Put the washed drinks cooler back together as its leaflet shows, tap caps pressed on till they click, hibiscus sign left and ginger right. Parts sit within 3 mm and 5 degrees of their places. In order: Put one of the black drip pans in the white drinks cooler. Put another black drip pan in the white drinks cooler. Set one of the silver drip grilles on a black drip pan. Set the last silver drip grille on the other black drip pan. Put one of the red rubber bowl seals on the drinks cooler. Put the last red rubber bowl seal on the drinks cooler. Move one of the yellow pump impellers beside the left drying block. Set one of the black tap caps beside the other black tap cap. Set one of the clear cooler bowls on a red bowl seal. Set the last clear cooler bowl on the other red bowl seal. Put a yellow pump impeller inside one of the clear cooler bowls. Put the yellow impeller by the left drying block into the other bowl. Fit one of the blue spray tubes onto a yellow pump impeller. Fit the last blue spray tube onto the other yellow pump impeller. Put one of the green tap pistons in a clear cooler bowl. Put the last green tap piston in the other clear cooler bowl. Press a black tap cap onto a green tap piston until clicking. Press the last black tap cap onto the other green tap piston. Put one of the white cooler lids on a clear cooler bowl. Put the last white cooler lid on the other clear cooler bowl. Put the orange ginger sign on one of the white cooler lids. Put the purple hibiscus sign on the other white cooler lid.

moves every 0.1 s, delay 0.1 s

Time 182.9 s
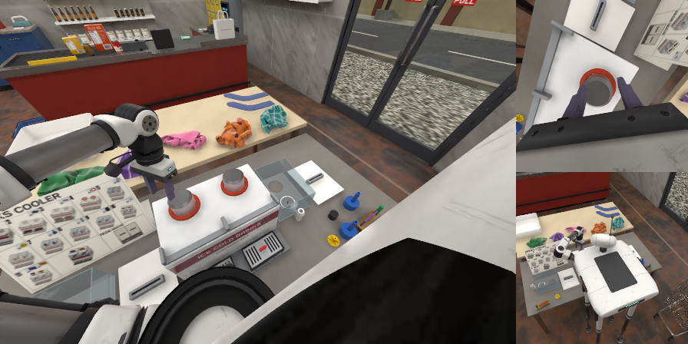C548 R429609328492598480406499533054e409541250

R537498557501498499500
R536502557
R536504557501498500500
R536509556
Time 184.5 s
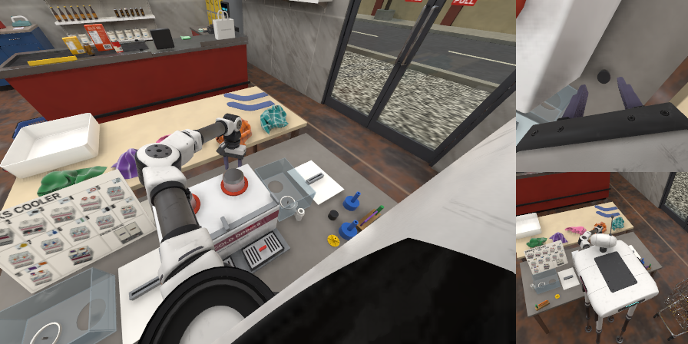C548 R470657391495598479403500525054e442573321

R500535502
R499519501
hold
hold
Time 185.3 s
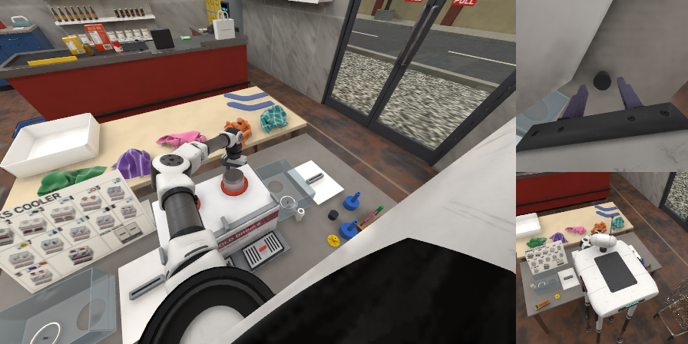C548 R470672392495598480403500525054e445583323

R500520501
R500519501
R500517500
R500510500
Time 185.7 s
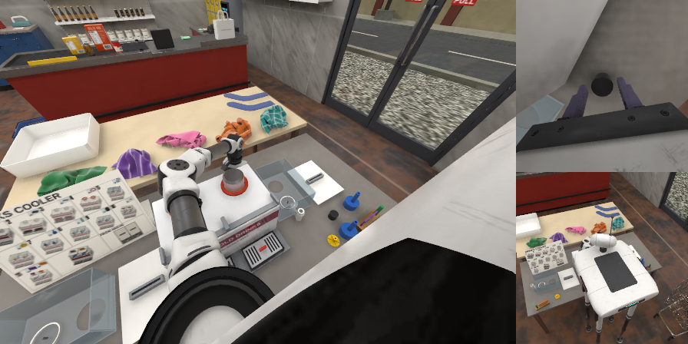C548 R470681392495598480403500524054e447589323

hold
R500500500
hold
R500500500500500500460
R500500500500500500460
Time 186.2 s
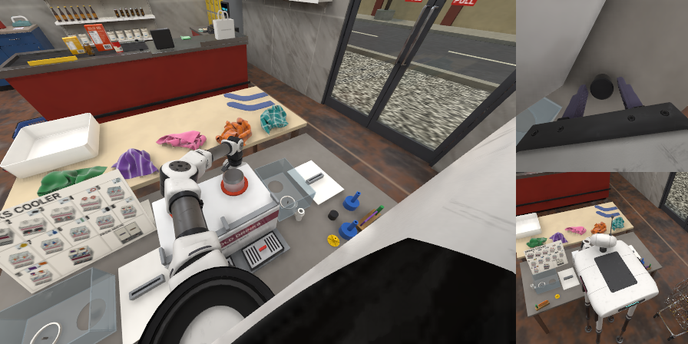C548 R470682392495598480403500524054e447589323

R500500500500500500460
R500500500500500500460
R500500500500500500462
hold
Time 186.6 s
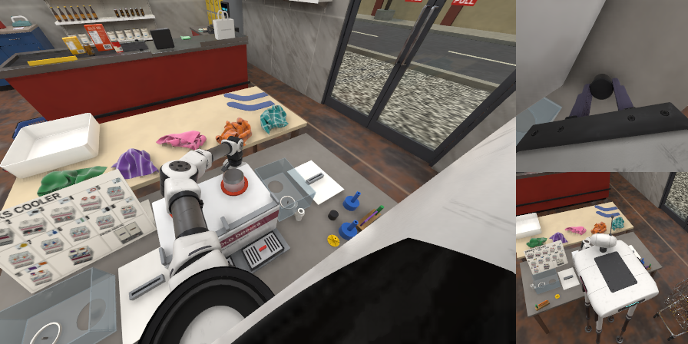C548 R470682392495598480403500524037e447589323

R500497500
R500487500500501500500
R501474500
R501458499499502500500
R501445498499504500500
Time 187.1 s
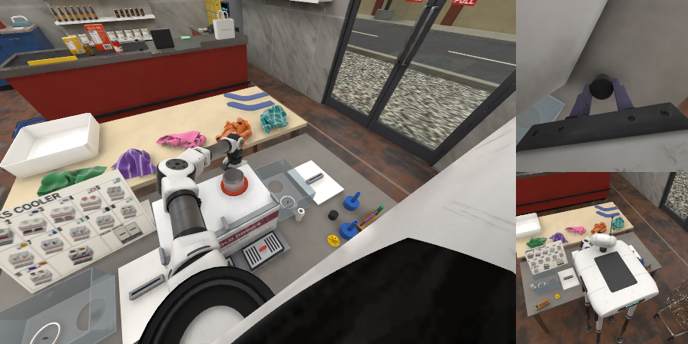C548 R471676392495598481403500525037e446586323

R503436497500505500500
R506433496500506500500
R509432495499507500500
R513434493499507500500
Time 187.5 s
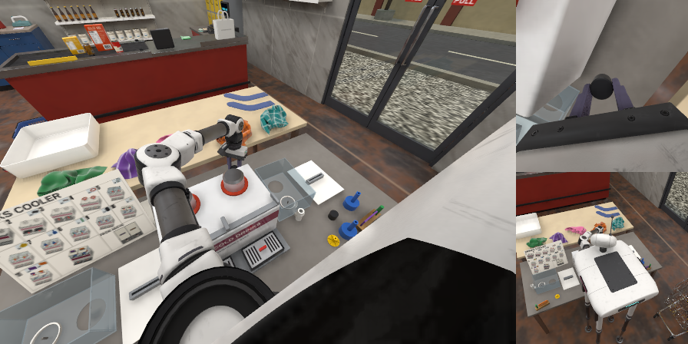C548 R472651391493598482405499531037e441571321

R516439491499507500500
R519445489499507500500
R524454487499506500500
R528464486499506500500
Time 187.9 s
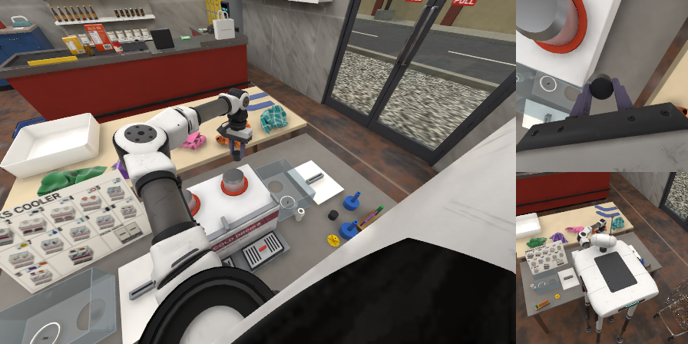C548 R478625388491598482409500541037e442557318

R531475484499506500500
R536485481499506500500
R543495477500506500500
R551503473500507500500
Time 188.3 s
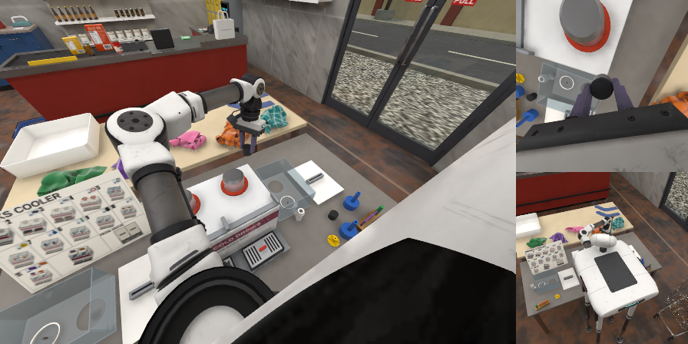C548 R493613380489598482413500550037e445549318

R556510471500508499500
R558515470499509499500
R558520470499509499500
R557523470500509500500
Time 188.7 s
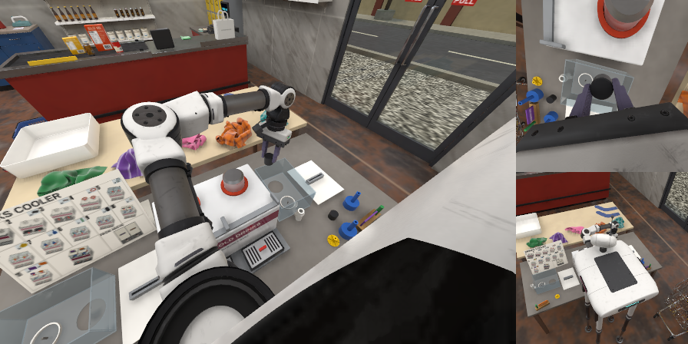C548 R514617369488598483419500559037e451550322

R555527471500509500500
R554530472500509500500
R554533473500508499500
R553535473500508499500
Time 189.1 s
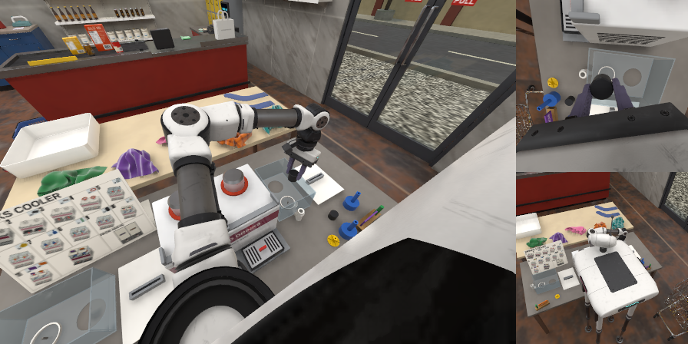C548 R537627357485598485427500569037e464554329

R550537474500508499500
R546539476500507500500
R539546481500506499500
R530553485500506499500
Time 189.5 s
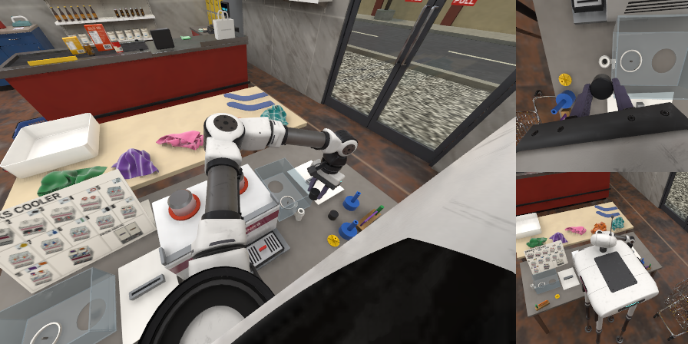C548 R558643347484598486436500576037e482563335

R519558490500505499500
R512558495500504500500
R505548498501503500500
R502535500501502499500
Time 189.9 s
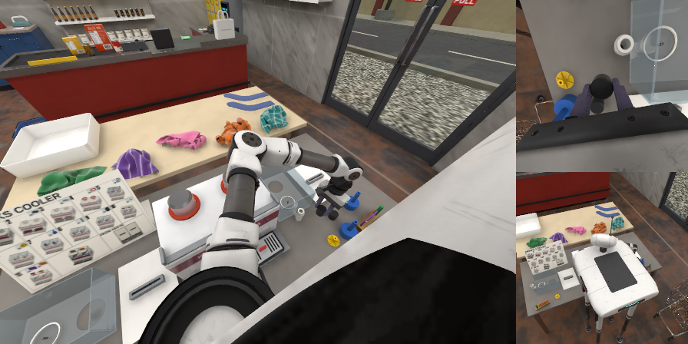C548 R568666342483598487441501581037e494577336

R500518501
hold
hold
hold
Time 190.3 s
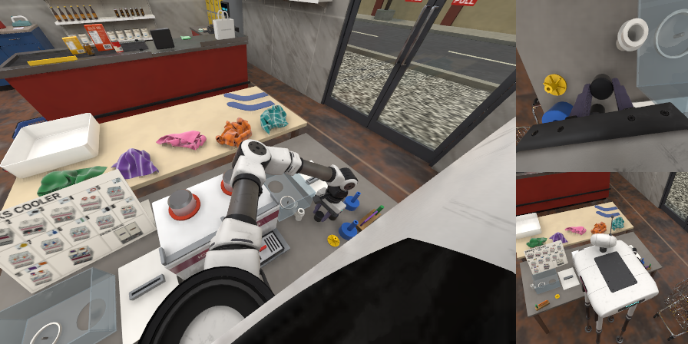C548 R568676342483598488443500582037e495582336

hold
R500506500
R500511500
R500514500
R500513500
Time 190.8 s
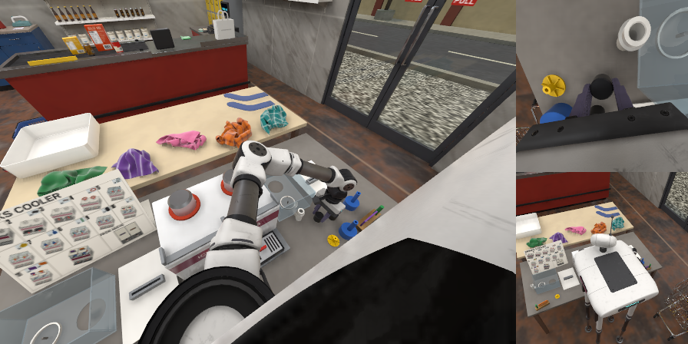C548 R568678342483598488443500582037e496583336

R500508500
hold
hold
R500501500500500500517
hold
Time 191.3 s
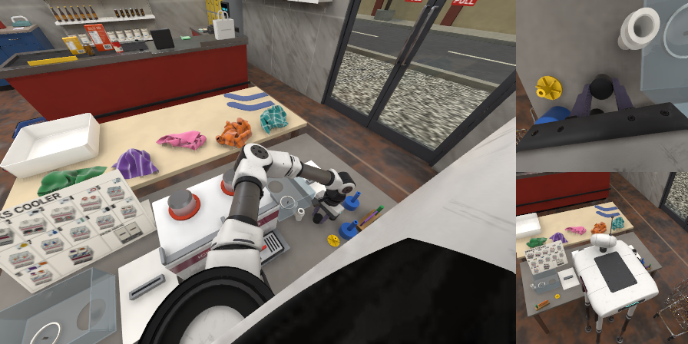C548 R568681342483598488443500582037e497585336

hold
hold
hold
hold
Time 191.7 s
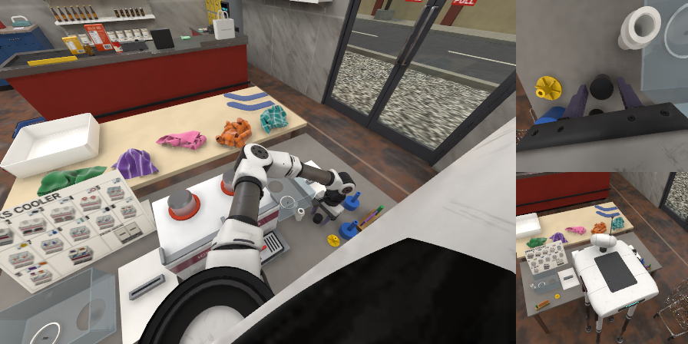C548 R568682342483598488443500582054e497585336

R500495500
R500485500
R499474501500503500500
R499467501501507499500
R499461503501514498500
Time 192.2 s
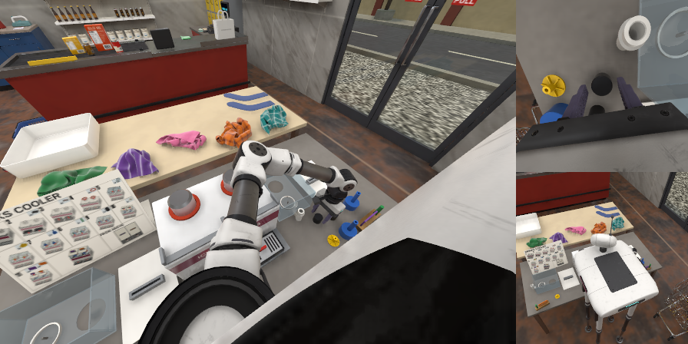C548 R568676342483598489444500583054e495582336

R497455507501522498500
R495455513501528498500
R493461518501531497500
R491469523500531497500
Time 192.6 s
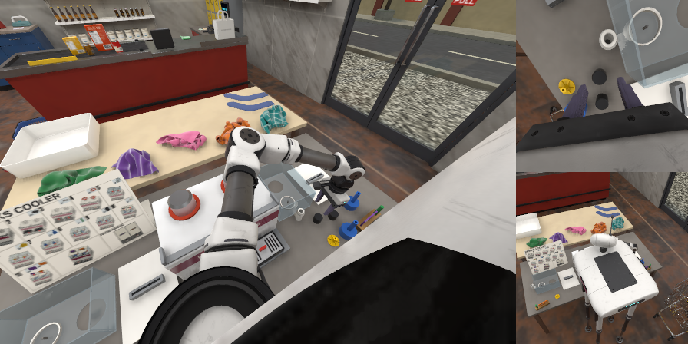C548 R567658345484599495470500595054e491571336

R490477528500531497500
R488484531500531497500
R487490533499531497500
R486494533499532497500
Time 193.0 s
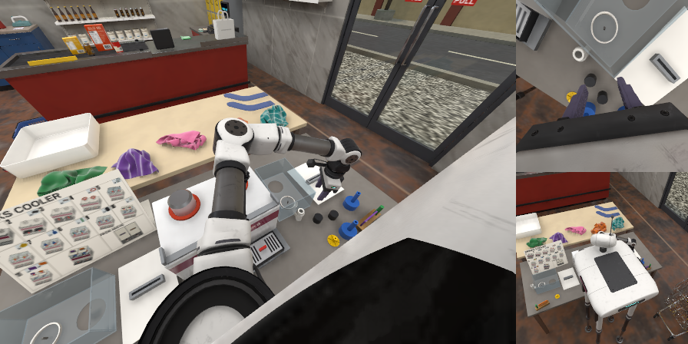C548 R563648356489599502515500599054e484565335

R487496534499532497500
R486495536498531497500
R485495537498531497500
R484499538498530498500
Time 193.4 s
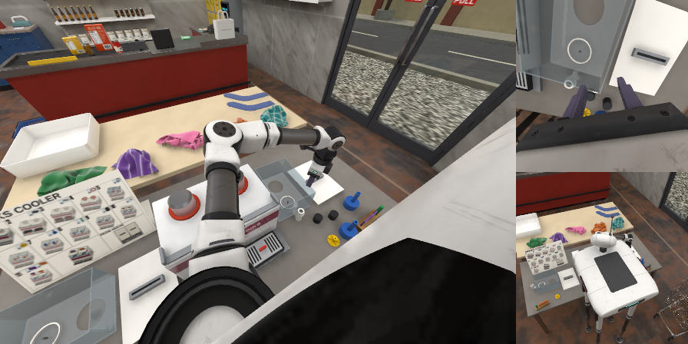C548 R557645370495600503557500582054e478567335

R484503537498528498500
R487509531498522499500
R491515521499516499500
R496515511500510500500
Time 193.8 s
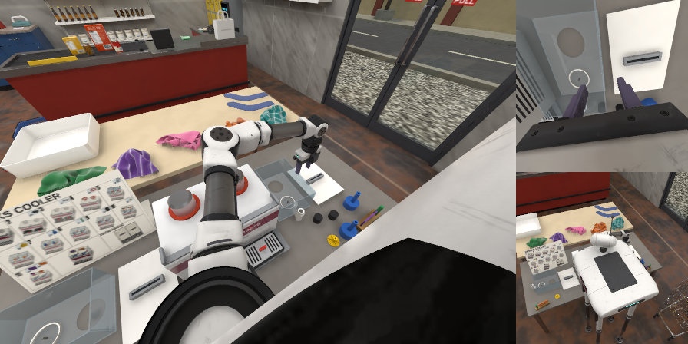C548 R550646385499600500583500555054e476571335

hold
R500502501500501500500
hold
hold
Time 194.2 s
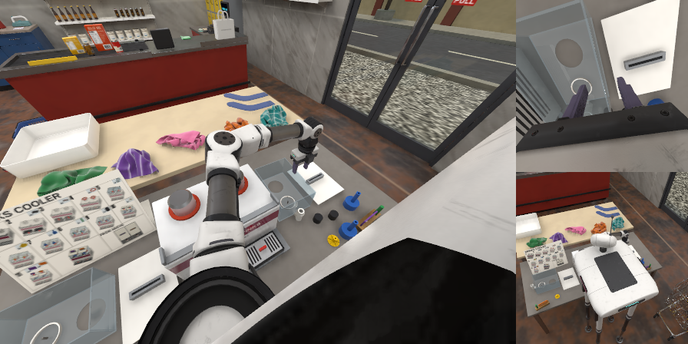C548 R549650388500600500588500547054e477574335

R501506497500500500470
R502513494
R501518495
R500518498
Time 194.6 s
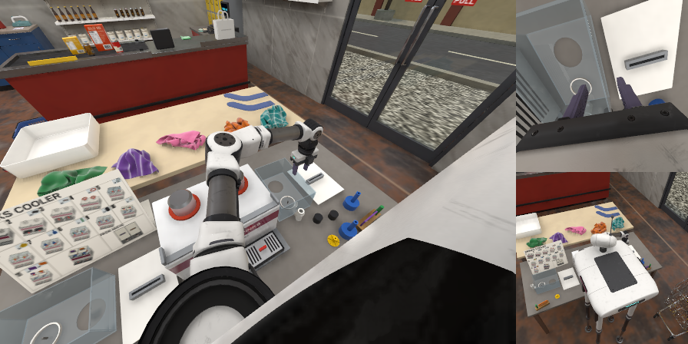C548 R549653387500600500588500547046e477575335

R500518499
R500518500
R500518500
R500516500
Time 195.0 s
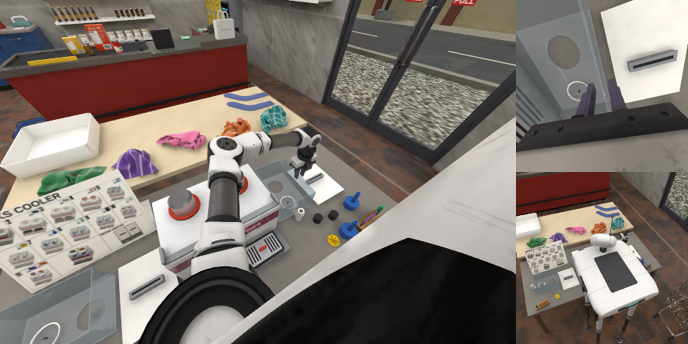C548 R549661386500600500588500547024e478579335

R500510500
hold
hold
hold
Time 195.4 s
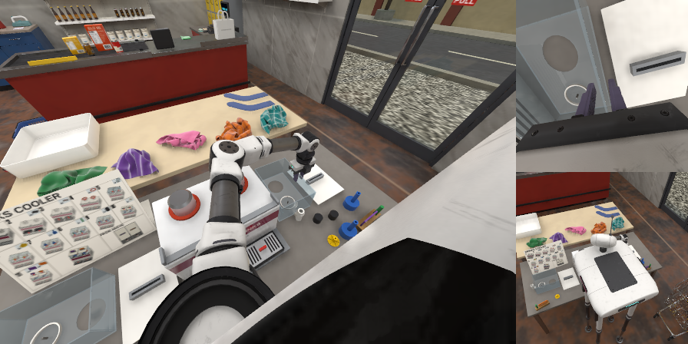C548 R549665386500600500588500547024e479582335

R500500500500500500476
hold
hold
hold
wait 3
